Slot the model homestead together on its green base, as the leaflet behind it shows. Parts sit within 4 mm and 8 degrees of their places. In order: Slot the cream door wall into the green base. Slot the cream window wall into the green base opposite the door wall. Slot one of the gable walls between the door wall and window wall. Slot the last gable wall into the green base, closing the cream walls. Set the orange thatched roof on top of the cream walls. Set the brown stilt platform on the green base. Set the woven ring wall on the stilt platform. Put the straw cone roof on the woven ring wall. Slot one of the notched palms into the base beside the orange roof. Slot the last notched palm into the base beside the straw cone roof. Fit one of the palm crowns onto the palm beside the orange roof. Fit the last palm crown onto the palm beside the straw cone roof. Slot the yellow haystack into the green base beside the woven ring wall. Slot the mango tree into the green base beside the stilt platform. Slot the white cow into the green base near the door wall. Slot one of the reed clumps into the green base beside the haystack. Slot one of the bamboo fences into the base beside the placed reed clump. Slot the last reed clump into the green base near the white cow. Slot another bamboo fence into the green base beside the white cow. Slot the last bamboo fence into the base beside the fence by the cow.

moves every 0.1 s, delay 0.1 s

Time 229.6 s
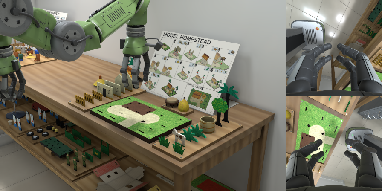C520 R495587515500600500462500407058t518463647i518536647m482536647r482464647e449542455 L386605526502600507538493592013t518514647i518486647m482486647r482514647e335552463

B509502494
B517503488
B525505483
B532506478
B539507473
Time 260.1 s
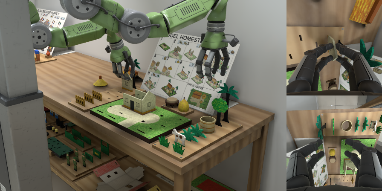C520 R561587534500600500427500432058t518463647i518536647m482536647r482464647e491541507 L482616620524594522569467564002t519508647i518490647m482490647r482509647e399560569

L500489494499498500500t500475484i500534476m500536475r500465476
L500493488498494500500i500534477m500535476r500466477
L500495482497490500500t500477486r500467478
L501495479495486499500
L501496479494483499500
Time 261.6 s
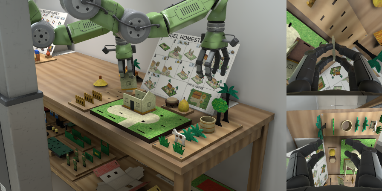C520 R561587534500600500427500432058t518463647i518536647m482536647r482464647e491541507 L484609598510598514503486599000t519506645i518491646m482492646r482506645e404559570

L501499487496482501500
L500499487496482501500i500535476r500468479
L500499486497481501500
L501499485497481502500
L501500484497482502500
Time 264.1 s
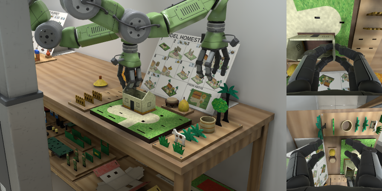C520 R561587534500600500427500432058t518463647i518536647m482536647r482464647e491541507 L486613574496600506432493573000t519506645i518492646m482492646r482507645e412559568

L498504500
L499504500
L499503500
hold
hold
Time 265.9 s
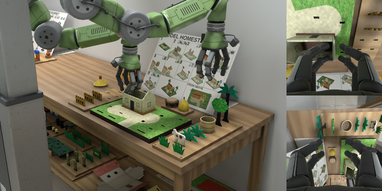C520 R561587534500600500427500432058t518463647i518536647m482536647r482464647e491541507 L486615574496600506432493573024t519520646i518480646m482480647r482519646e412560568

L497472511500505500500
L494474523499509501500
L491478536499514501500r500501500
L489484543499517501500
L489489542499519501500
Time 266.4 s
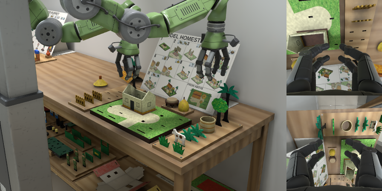C520 R561587534500600500427500432058t518463647i518536647m482536647r482464647e491541507 L484602583497600505443494582024t519520646i518480647m482480647r482519646e412557570

L490493539499519501500
L491495535500519501500
L492495532500519500500
L492495529500520500500
L492496528500520500500
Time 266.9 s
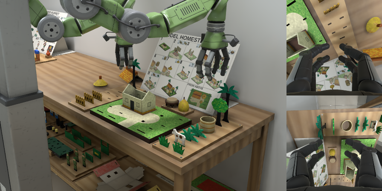C520 R561587534500600500427500432058t518463647i518536647m482536647r482464647e491541507 L480598604498600504474496597024t519520646i518480647m482480647r482520646e411554574

L492497527500519501500
L493496526499519501500
Re501501500 L493496525499519500500e503490508
L493497525500519500500
L494498524500519500500
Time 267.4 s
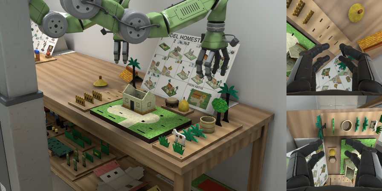C520 R561587534500600500427500432058t518463647i518536647m482536647r482464647e491541507 L477596617498600503507497600024t519520646i518480647m482480647r482520646e413551578

L495499525500519500500
L496500525499519500500
L498503526499519500500
L501506526500519500500
L503508526500519499500
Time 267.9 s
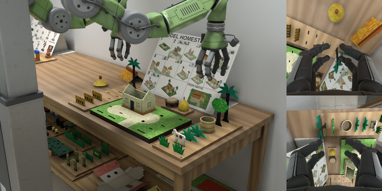C520 R561587534500600500427500432058t518463647i518536647m482536647r482464647e491541507 L474596632499600501545499589024t519520646i518480647m482480647r482520646e416548584

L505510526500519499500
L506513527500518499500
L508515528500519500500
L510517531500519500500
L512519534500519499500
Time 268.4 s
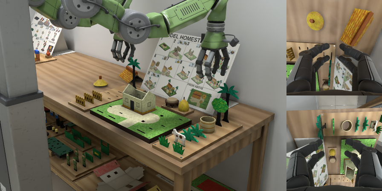C520 R561587534500600500427500432058t518463647i518536647m482536647r482464647e491541507 L478603647499600500573500568024t519520646i518480647m482480647r482520646e422545593

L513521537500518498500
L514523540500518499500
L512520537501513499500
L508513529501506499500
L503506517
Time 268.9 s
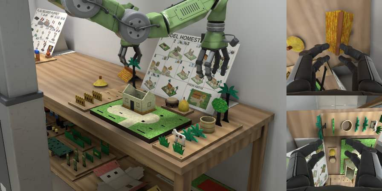C520 R561587534500600500427500432058t518463647i518536647m482536647r482464647e491541506 L485615667500600499591501541024t519520646i518480647m482480647r482520646e435536611

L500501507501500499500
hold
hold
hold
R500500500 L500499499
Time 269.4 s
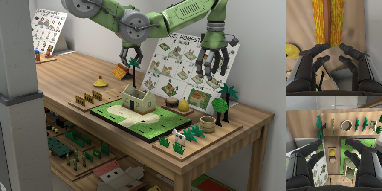C520 R561587534500600500427500432058t518463647i518536647m482536647r482464647e491541506 L486616672500600499592500540024t519520646i518480647m482480647r482520646e437532616

L499499500
L494499505
L487499512
L479501521
L474504526501500500500
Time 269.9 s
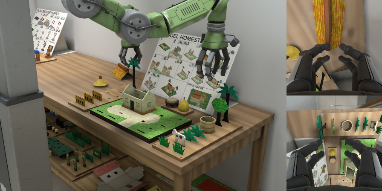C520 R561587534500600500427500432058t518463647i518536647m482536647r482464647e491541506 L484617675500600499592500540024t519520646i518480647m482480647r482520646e436531617

L477509522e496491518
L484512516
L492512508
L497509501e508476515
Le506483508
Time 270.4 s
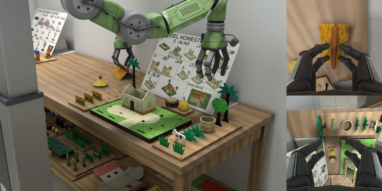C520 R561587534500600500427500432058t518463647i518536647m482536647r482464647e491542507 L475622685500600500592500540024t519520646i518480647m482480647r482520646e436525627

L499500497
hold
hold
hold
hold
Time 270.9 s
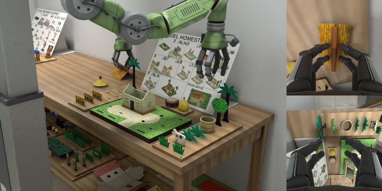C520 R561587534500600500427500432058t518463647i518536647m482536647r482464647e491542506 L474624685500600500592500540024t519520646i518480647m482480647r482520646e437521629

hold
L499499497e500496500
hold
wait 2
L498497499t500497500i500503500m500503500r500498500
Lt500495500i500505500m500505500r500496500e497508497
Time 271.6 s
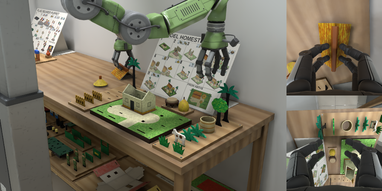C520 R561587534500600500427500432058t518463647i518536647m482536647r482464647e491542507 L475624685500600500592500540024t519520646i518480647m482480647r482520646e437520630

Lr500496500
Lt500495500i500505500m500505500r500496500
L498498498t500495500i500505500m500505500r500496500
Lt500495500i500505500m500505500r500496500
L498495496t500501500i500501500m500501500r500496500e495513493
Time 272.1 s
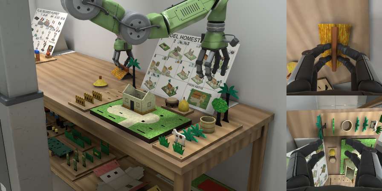C520 R561587534500600500427500432058t518463647i518536647m482536647r482464647e491542507 L475624685500600500592500540012t519514647i518486647m482486647r482515646e437522629

L497490491t500495498i500508497m500507497r500494498
L494487480t500485493i500521490m500520490r500481491
L491486471t500476488i500532482m500532482r500470483
L491485465500498500500t500475486i500534479m500534479r500467480
L491483457500497500500m500533480r500468481
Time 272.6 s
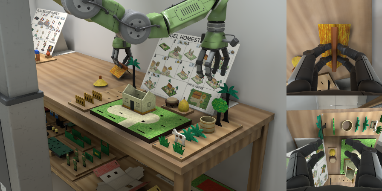C520 R561587534500600500427500432058t518463647i518536647m482536647r482464647e491542506 L473619678500600500592500540008t519512646i518488646m482489646r482513646e429538616

L490482451499497500500
L490482448499497500500
L491482448499496500500
L492483447499495501500
L494485447499495501500
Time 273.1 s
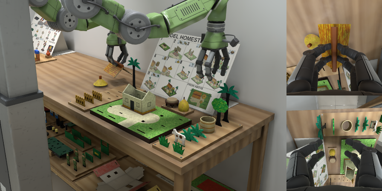C520 R561587534500600500427500432058t518463647i518536647m482536647r482464647e491542507 L468610653501600501589498546007t519511646i518488646m482489646r482512645e417549593

L496487447499495500500
L498488447499495500500
L501489446499494501500
L504490446499494501500
L507493446499494500500
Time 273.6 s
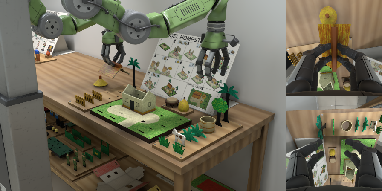C520 R561587534500600500427500432058t518463647i518536647m482536647r482464647e491542507 L467602625501600501584499554007t519511646i518488646m482489646r482512645e407552576

L511495447499494500500
L515497447498494500500
L519498449498495500500
L523500450499496500500
L527501452499496500500
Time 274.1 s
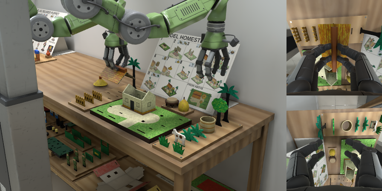C520 R561587534500600500427500432058t518463647i518536647m482536647r482464647e491542507 L474600597500600501578499563007t519511646i518488646m482489646r482512645e403553570

L528502453499496500500
L530503454499496499500
L531504455499497499500
L529504460
L522504470
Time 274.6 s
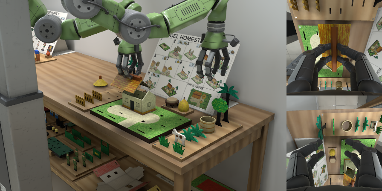C520 R561587534500600500427500432058t518463647i518536647m482536647r482464647e491542507 L489601572500600501573500568007t519511646i518488646m482489646r482512645e413554568

L514504481
L507504492
L501504498
hold
hold
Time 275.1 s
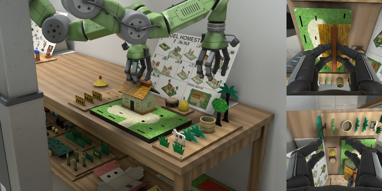C520 R561587534500600500427500432058t518463647i518536647m482536647r482464647e491542507 L496603563500600500573500568007t519511646i518488646m482489646r482512645e420554567

hold
hold
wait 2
L499500501
hold
hold
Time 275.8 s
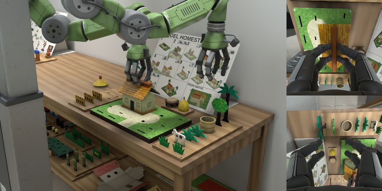C520 R561587534500600500427500432058t518463647i518536647m482536647r482464647e491542507 L496604563500600500573500568007t519511646i518488646m482489646r482512645e420554567

L498502500501501500500
L498506500501502501500
L498506500
L499505500
L499504500
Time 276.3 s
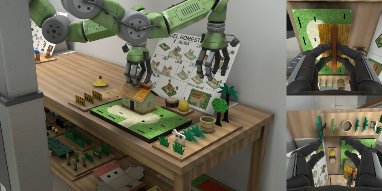C520 R561587534500600500427500432058t518463647i518536647m482536647r482464647e491542507 L496606563499600501575500567007t519511646i518488646m482489646r482512645e420554567

hold
L499501501
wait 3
Lt499482491i500527486m500525487r500476488
Lt500494498i500510497m500509497r500491497
Lt500501500i500499500m500499500r500501500
L498500500t500501500i500499500m500499500r500501500
Lt500501500i500499500m500499500r500501500
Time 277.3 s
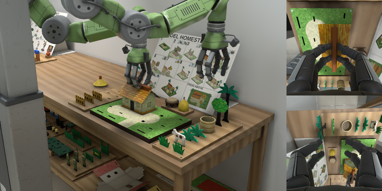C520 R561587534500600500427500432058t518463647i518536647m482536647r482464647e491542507 L496607563500600501574500567011t519513647i518486647m482487646r482514646e420554567

Lt500502500i500498500m500498500r500501500
Lt500505500i500494500m500494500r500505500
Lt500506500m500494500r500507500
Lt500504500r500505500
Lr500501500
R498499501
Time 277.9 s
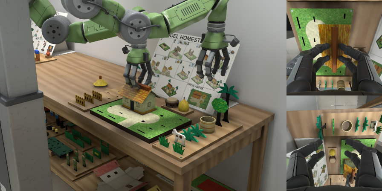C520 R561587534500600500427500432058t518463647i518536647m482536647r482464647e491542507 L496607563499600501574500567023t519520647i518481647m482481646r482521646e420554567

R494500508
R489501517 L499498500
R483503529 L499492500
R478504540 L497487502
R475504545 L491486511
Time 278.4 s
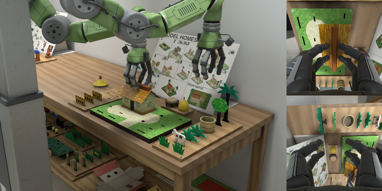C520 R559588539500600500427500432058t518463647i518536647m482536647r482464647e489542508 L496607563499600501575500567024t519520647i518480647m482480647r482520646e420554567

R474504546 L484487521
R474504547 L477486531
R474504547 L472485539
R474504547 L471485543
R475505546 L471486544
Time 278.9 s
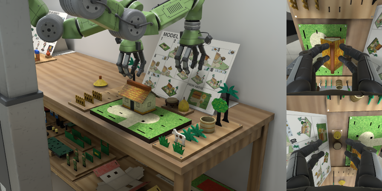C520 R545591566500600499427500432058t518463647i518536647m482536647r482464647e487541516 L487598576500600500574500567024t519520647i518480647m482480647r482520646e412553569

R476504546 L473488545501499500500
R475504545 L474490546
R475504545 L475491547
R475505545 L476493547500499501500
R475504545 L477495548
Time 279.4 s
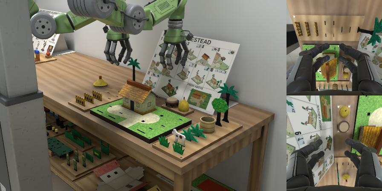C520 R531594591500600499427500432058t518463647i518536647m482536647r482464647e487538529 L473592601501600500574499567024t519520647i518480647m482480647r482520646e404551571

R477504542 L478495549
R482503533 L479495549
R488501522 L479496549
R494500510 L479496548
R498499501 L479495547501499500500
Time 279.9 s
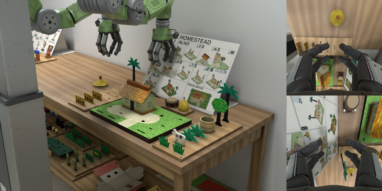C520 R521596611500600499427500432058t518463647i518536647m482536647r482464647e486534542 L462590627500600500573500568024t519520647i518480647m482480647r482520646e406548577

L478495546
L479495544
L483495534
L488496523
L494497511
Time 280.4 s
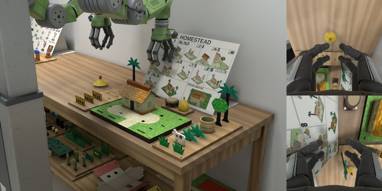C520 R520596612500600500427500432058t518463647i518536647m482536647r482464647e486534542 L451588651501600499573500569024t519520647i518480647m482480647r482520646e409544588

hold
hold
hold
hold
hold
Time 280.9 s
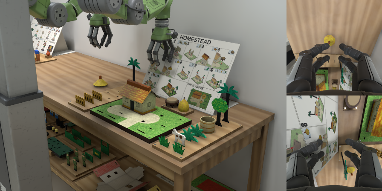C520 R520596612500600500427500432058t518463647i518536647m482536647r482464647e486534542 L449587654500600500573500569024t519520647i518480647m482480647r482520646e410544590

R500500499
L501499498
hold
R500499498
hold
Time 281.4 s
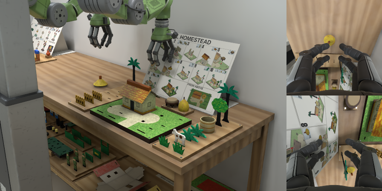C520 R521596612500600500427500432058t518463647i518536647m482536647r482464647e486534542 L450587654500600500573500569024t519520647i518480647m482480647r482520646e410544590

hold
B498497500
B493487500
B486473500
B479461500
B474453500
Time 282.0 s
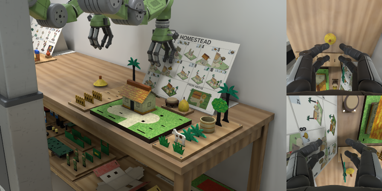C520 R522597608501600499427500432058t518463647i518536647m482536647r482464647e488534536 L451588650501600499573500569024t519520647i518480647m482480647r482520646e411544584

B473450500
B474452500
B478458500
B483469500
B491483500
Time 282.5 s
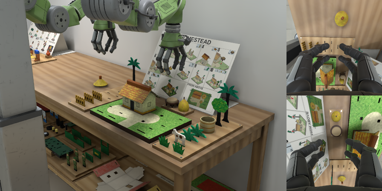C520 R530596576500600501427500432058t518463647i518536647m482536647r482464647e495534509 L459586618500600501573499569024t519520647i518480647m482480647r482520646e418544556

hold
hold
hold
hold
hold
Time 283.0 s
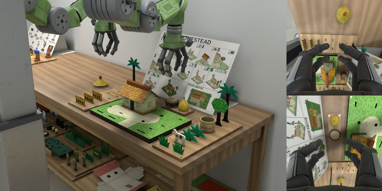C520 R531596575500600499427500432058t518463647i518536647m482536647r482464647e496534505 L460588617500600500573500569024t519520647i518480647m482480647r482520646e420544552

L501497494
hold
hold
hold
hold
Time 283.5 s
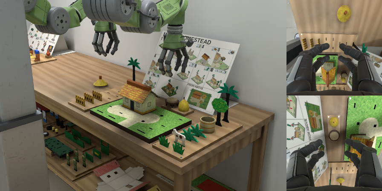C520 R531596573500600500427500432058t518463647i518536647m482536647r482464647e496534504 L460587615500600501573500569024t519520647i518480647m482480647r482520646e420544552

R499507499
R499515498
R500527497
R500537498
R500544499
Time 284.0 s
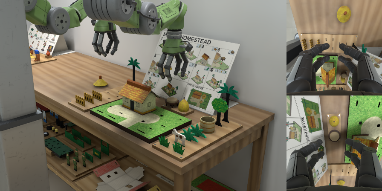C520 R531603574500600499427500432058t518463647i518536647m482536647r482464647e496536504 L460587615500600500573500569024t519520647i518480647m482480647r482520646e420544552

R499545499
R499539499
R499531499
R499521499
R499513498
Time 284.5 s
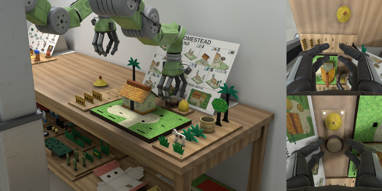C520 R531624574500600499427499432058t518463647i518536647m482536647r482464647e498539507 L460587616500600500573500569024t519520647i518480647m482480647r482520646e420544552

R500506498
hold
R500499499
hold
Rt500503500i500497500m500497500r500503500
Rt500505500i500495500m500495500r500505500
Rt500505500i500495500m500495500r500505500
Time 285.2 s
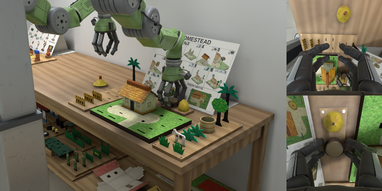C520 R531628574500600500427500432057t518463647i518536647m482536647r482464647e498539508 L460587615500600500573500569024t519520647i518480647m482480647r482520646e420544552

Rt500505500i500495500m500495500r500505500
Rt500505500i500495500m500495500r500505500
Rt500505500i500495500m500495500r500505500
Rt500501499i500497499m500497499r500503499
Rt500504499i500492498m500492498r500507498
R500498499
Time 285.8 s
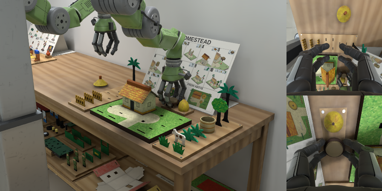C520 R531628573500600500427500432044t518470647i518530647m482530647r482470647e498539508 L460587615500600500573500569024t519520647i518480647m482480647r482520646e420544552

R500493499t500505499
R499487498i500494499m500494499
R499482493
R498479485
R497476474
